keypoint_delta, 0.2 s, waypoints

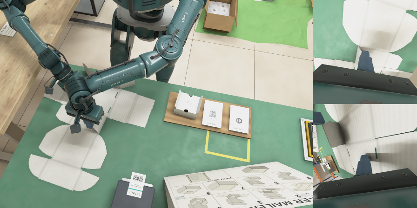R -251 813 462, 54 77 -34, -75 62 22, 0. L -217 764 327, -5 100 -8, -95 -3 31, 0. Base. Camera 829, 3 88 48, 100 -3 0

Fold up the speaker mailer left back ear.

R501507500502498501495503503 L502513479504500507513499504
